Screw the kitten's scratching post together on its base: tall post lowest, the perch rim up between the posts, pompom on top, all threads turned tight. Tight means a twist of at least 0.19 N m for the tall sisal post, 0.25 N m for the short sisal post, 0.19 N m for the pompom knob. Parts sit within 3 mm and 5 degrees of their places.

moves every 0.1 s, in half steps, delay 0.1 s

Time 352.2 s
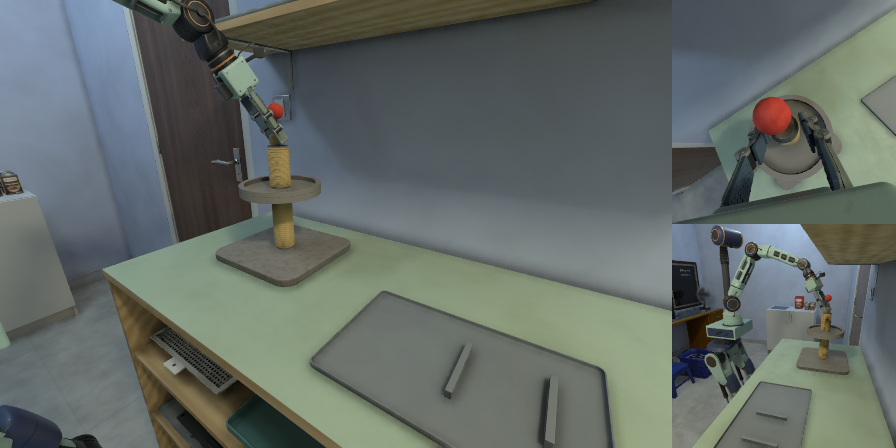C521 R462517453544582537565499424052e371437367

R504496498502424504500
R504498501502422504500
R504498501503416502500e574522506
R506500499503410502494
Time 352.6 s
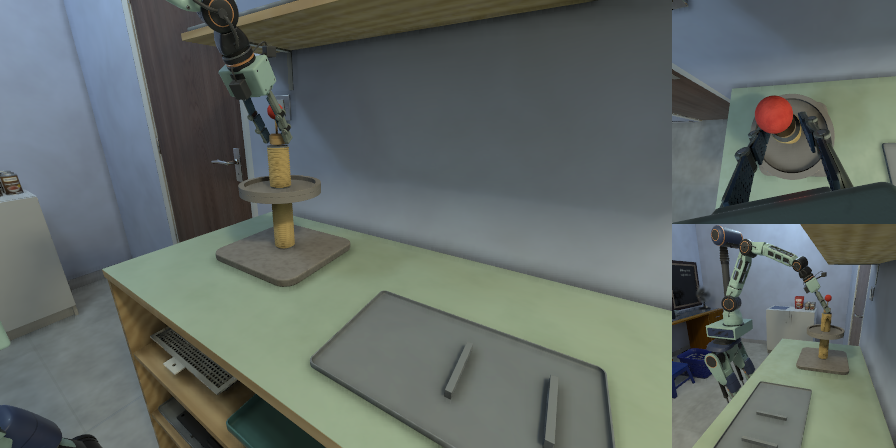C521 R463516452516583554596499472052e385439364

R504500501503422502500
R506500499503440502479
R502500501502460501500
R500502500500478500500
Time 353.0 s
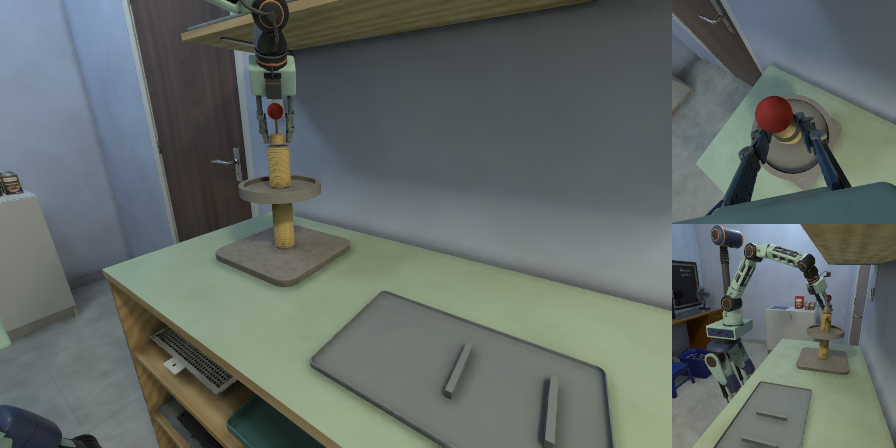C521 R464516452487582556597500524039e400447368

R500502500
hold
R500502500500500500500
hold
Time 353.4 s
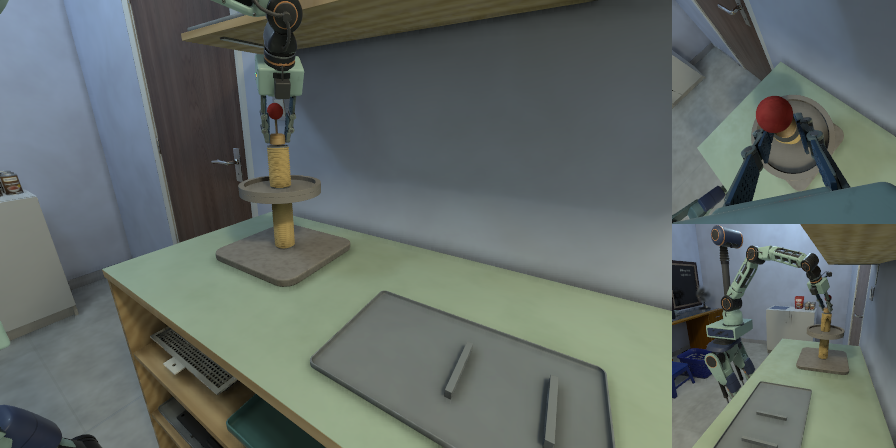C521 R464516452483582555595500530038e401448369

hold
R498502499500532500500
R495502496500574500500
R494504495498594499500
R495504496497588500500
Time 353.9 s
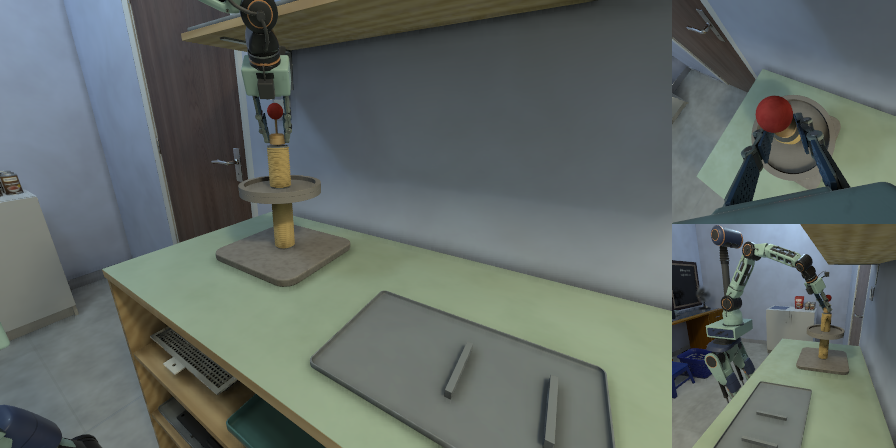C521 R463516452508581557599500486038e387439364

R497504498497582500500
R498504496497578500500
R500504497497574500500
R500504497497576500500e441512553
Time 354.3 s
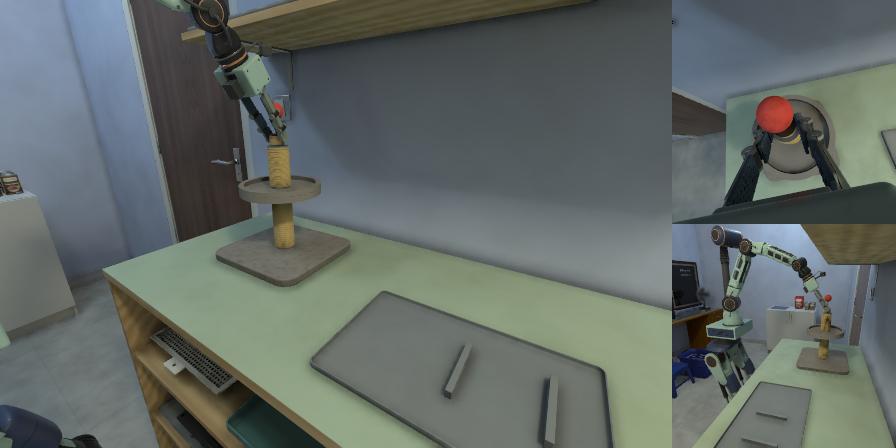C521 R462516453538582544576501435038e373436365

R501504498497580500500
R502504497497582500500
R504502498496590499500
R507500498497600498500
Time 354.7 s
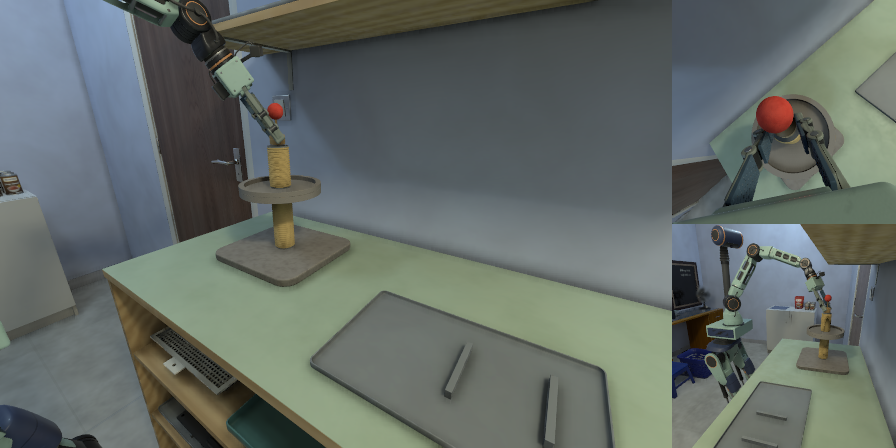C521 R461516454555582515525501403038e361445383

R505500496497580498500
R505502494498542496514
R506502492498516499500
R504500495498508499500
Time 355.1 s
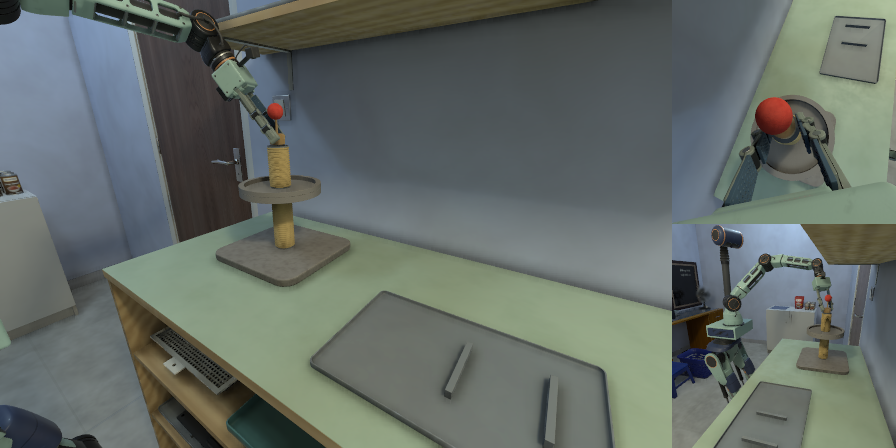C521 R461517453556582492486500401052e360456397

R501500498498474499500
R500500497500424500500
R500498490500400503500
R501500493500406503500
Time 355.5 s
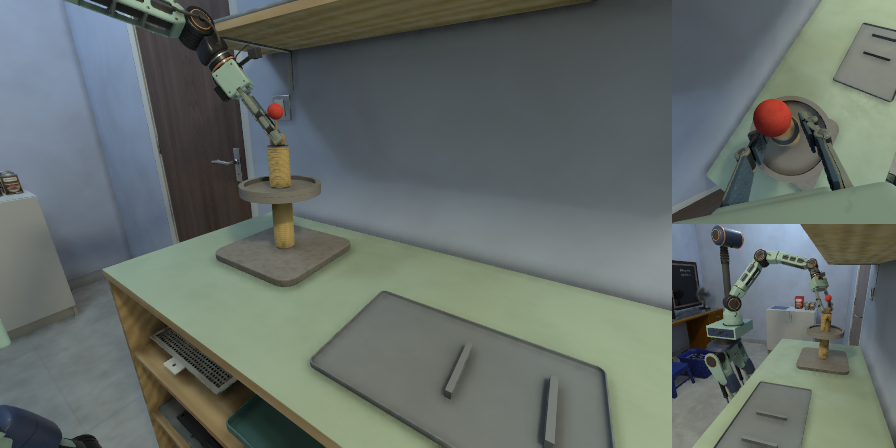C521 R462517452555582517530500404053e362443381

R500502500502416501500
R498500499502420501500
R501496496502424501500
R505496496502424501500e557498469
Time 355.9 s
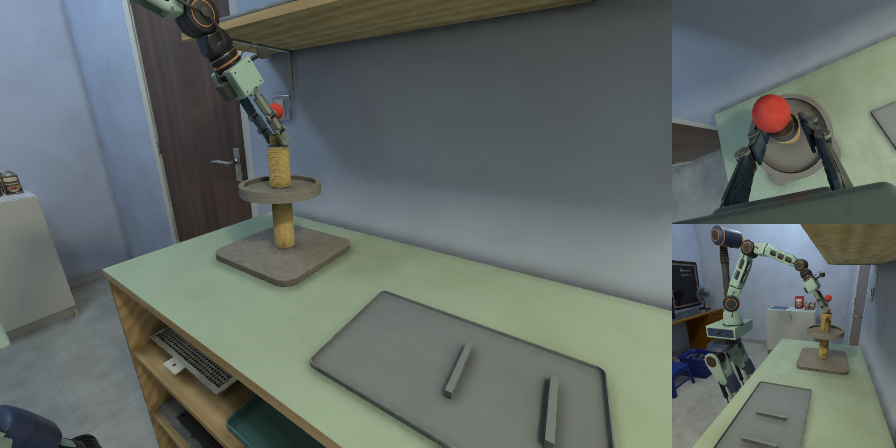C521 R462517452536582544578499437052e374436364

R506496499500420503500
R503498502502414504500
R507498501503410502493
R507498501503420502500
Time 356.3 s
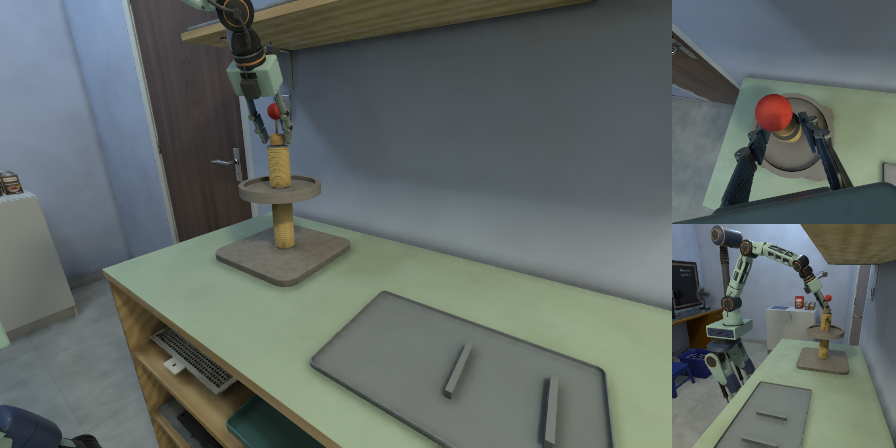C521 R463516452504582556600500494052e390440364

R504500501503434502478
R502502501502456501500
R501502498500480500500
R497502500500526500500
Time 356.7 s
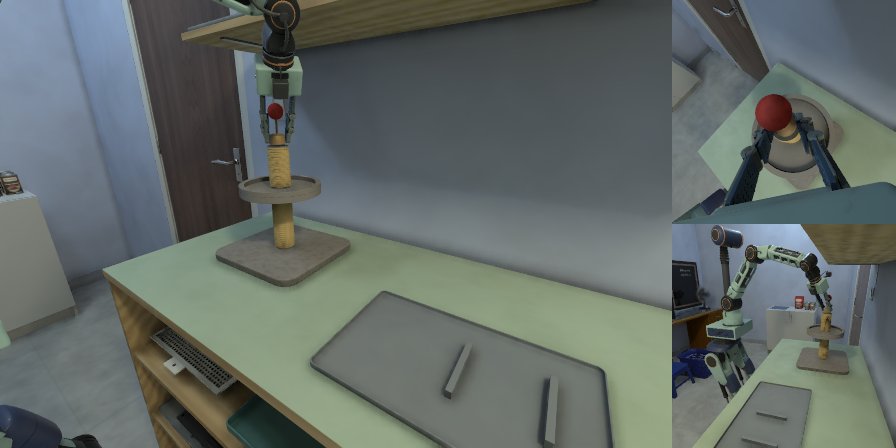C521 R464516452484582555596500528039e401447368

R494502501498574499500
R493502499498594499500
R496504499498588499500
R497504500497582500500
